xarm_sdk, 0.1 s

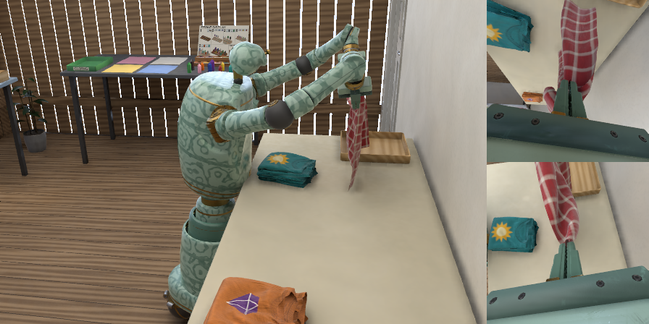R 572 -173 371, 11 58 -81, 99 1 14, 2. L 573 160 368, 11 -56 -82, 99 0 13, 2. Base. Camera 489 -1961 919, -16 90 -40, 99 17 -3
right.set_servo_cartesian([572.3, -173.1, 371.4, 170.0, -34.9, 96.3])
right.set_gripper_position(12)
left.set_servo_cartesian([572.6, 160.3, 367.9, 170.9, 34.0, 84.9])
left.set_gripper_position(16)
base.move(0.0, 0.0, 0.0)

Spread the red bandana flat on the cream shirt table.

right.set_servo_cartesian([572.1, -173.2, 371.4, 169.9, -34.8, 96.3])
right.set_gripper_position(0)
left.set_servo_cartesian([571.6, 161.8, 368.2, 170.4, 34.6, 84.6])
left.set_gripper_position(0)
base.move(0.0, 0.1, 0.0)
